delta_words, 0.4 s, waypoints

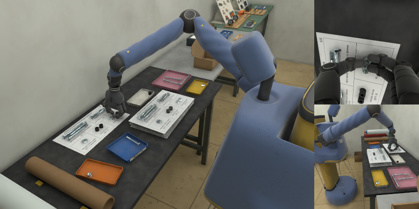R -272 870 1216, -13 99 6, 89 14 -43, 2, tips 0 -14 158, 15 11 160, -15 11 161. Base. Camera 881, -1 55 83, 100 2 0

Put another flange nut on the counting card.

R right 0 open 4t500497500i500502500m500502500 B500500500
